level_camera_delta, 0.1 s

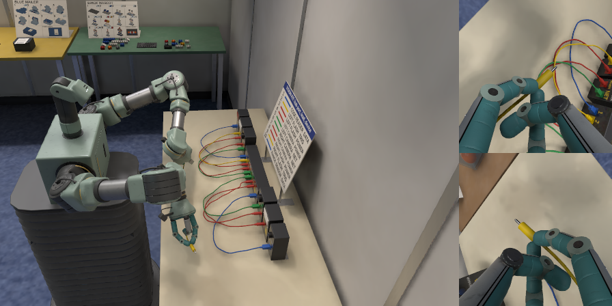R -96 1018 832, 30 75 -59, -36 66 66, 13, tips 0 29 103, 8 1 144, -7 2 144. L -157 1017 1297, 8 75 66, 11 -66 74, 13, tips 0 -29 102, 7 -1 144, -8 -2 144. Base. Camera 1127, 2 60 80, 100 -4 0

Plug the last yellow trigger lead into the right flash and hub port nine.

R509500500500495501487t500500499i490498495m510499495 L510500496499505500487t500500499i489502494m510501495 B500500500
